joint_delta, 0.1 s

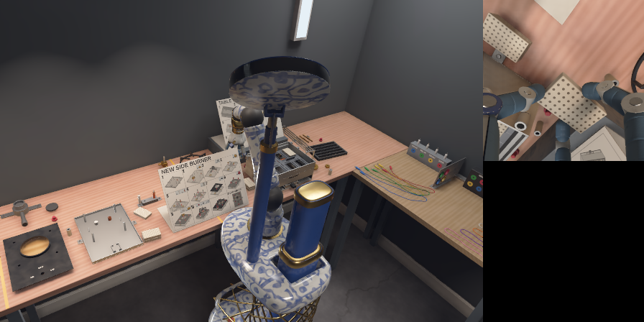R joints -8 25 -30 100 14 59 -36, 499 -121 125, 0 0 -100, 99 15 0, 48, tips 0 -32 146, 29 15 146, -28 15 146. Torso joints 510. Base. Camera -814 814 1202, 66 -49 -57, -55 -83 8

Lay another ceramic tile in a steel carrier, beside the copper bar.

R510475485463470559496485t500506498i490495497m510495497 B500500500
